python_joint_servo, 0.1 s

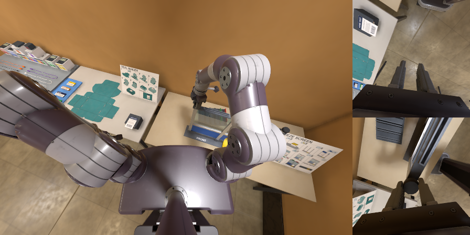R joints -9 9 42 89 0 40 -97, 427 -126 1214, -1 0 -100, -96 -28 1, 35. L joints 54 -7 42 136 68 -6 -32, 173 385 1182, 3 22 -98, -100 -1 -4, 28. Torso joints 972. Base. Head 0 62. Camera 7 4 1829, 47 0 -88, 0 -100 0
right.servo_j([-0.161, 0.162, 0.739, 1.546, 0.009, 0.701, -1.699])
right.gripper.move(0.035)
left.servo_j([0.948, -0.123, 0.738, 2.367, 1.191, -0.109, -0.560])
left.gripper.move(0.028)
torso.move(0.972)
base.move(0.000, 0.000, 0.000)
head.move(-0.001, 1.081)

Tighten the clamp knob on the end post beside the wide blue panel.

right.servo_j([-0.157, 0.157, 0.737, 1.557, 0.001, 0.698, -1.218])
right.gripper.move(0.029)
left.servo_j([0.947, -0.132, 0.743, 2.370, 1.190, -0.109, -0.558])
head.move(0.001, 1.079)
